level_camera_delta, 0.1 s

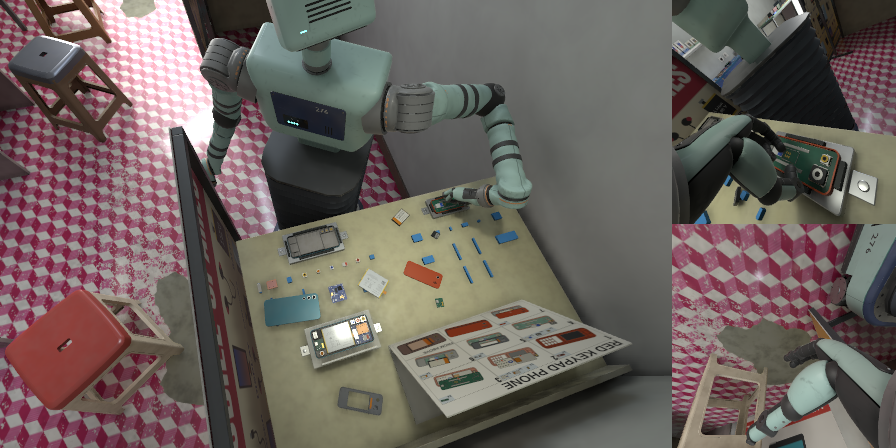R -526 1291 658, -72 27 -64, 47 87 -17, 81, tips 13 -10 103, 18 89 104, 3 90 105. L 422 904 502, 4 99 12, 96 0 -28, 11, tips 14 -23 91, 15 -56 92, 5 -37 62. Base. Camera 1759, 5 91 42, 100 -6 0

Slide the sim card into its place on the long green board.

R500500500500500500500 L492500499500517500499t500499500i500501500m500500500 B500500500
